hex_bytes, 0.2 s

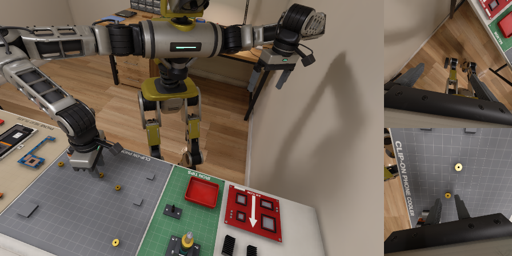R -228 522 310, 0 100 0, 1 0 -100, 32. L 297 311 549, 0 100 0, -95 0 -32, 110. Base. Camera 571, 9 70 71, 99 -13 0

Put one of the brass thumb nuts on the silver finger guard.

8017F980B800800800B63800800800800800800000800800800
